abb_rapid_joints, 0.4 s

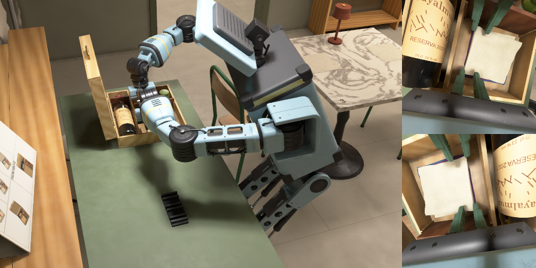R joints 125 53 -108 98 -78 76 124, 501 -282 60, -11 13 -99, 98 15 -9, 20. L joints 108 -3 -89 73 86 -67 -5, 489 -169 61, -1 -38 -92, -99 -15 8, 20. Torso joints 390. Base. Camera 546 1307 1192, -14 -77 -62, -99 16 3
T_ROB_R: MoveAbsJ [124.6,52.5,-108.4,98.4,-78.0,75.8,124.4], vmax, fine, tool0;
T_ROB_R: g_MoveTo 19.8;
T_ROB_L: MoveAbsJ [108.1,-3.3,-88.6,73.3,86.2,-67.3,-5.4], vmax, fine, tool0;
T_ROB_L: g_MoveTo 19.9;
Set_torso [390.0];
Set_base [0.0,0.0,0.0];

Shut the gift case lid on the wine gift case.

T_ROB_R: MoveAbsJ [130.0,55.5,-105.8,102.5,-77.1,79.2,125.3], vmax, fine, tool0;
T_ROB_R: g_MoveTo 23.0;
T_ROB_L: MoveAbsJ [114.8,-1.5,-87.5,79.2,87.1,-70.8,0.1], vmax, fine, tool0;
T_ROB_L: g_MoveTo 22.9;
Set_torso [389.1];
